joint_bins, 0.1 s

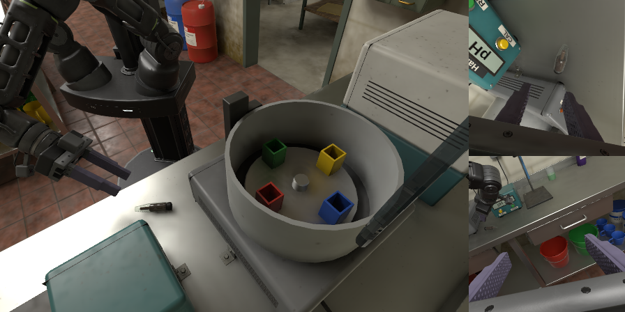R joints 32 -32 -22 146 50 63 65, 347 -268 1078, 72 57 -40, 57 -81 -12, 110. L joints -37 45 -23 91 -56 81 -29, 548 249 988, 6 81 -58, -94 -14 -30, 49. Torso joints 539. Camera 838 570 1445, -65 -13 -75, -16 99 -3

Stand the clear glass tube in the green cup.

128 128 128 128 128 128 128 255 122 144 118 120 137 127 115 113 128
